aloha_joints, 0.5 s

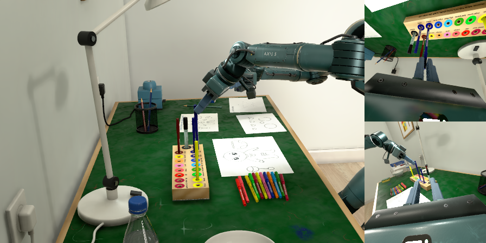R joints 30 54 -32 104 -48 29 -68, 539 -164 178, 54 84 0, 84 -54 -1, 26. L joints 109 35 -108 87 84 -51 35, 634 131 189, 59 -23 -78, 38 93 1, 8. Torso joints 266. Base. Camera 624 1404 594, 5 -94 -33, -100 -3 -4
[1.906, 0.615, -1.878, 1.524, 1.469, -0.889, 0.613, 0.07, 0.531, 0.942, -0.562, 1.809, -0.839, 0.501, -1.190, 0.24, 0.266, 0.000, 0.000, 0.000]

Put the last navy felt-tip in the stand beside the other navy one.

[1.875, 0.575, -1.915, 1.491, 1.421, -0.848, 0.637, 0.00, 0.532, 0.943, -0.563, 1.810, -0.840, 0.501, -1.189, 0.24, 0.266, 0.000, 0.000, 0.000]
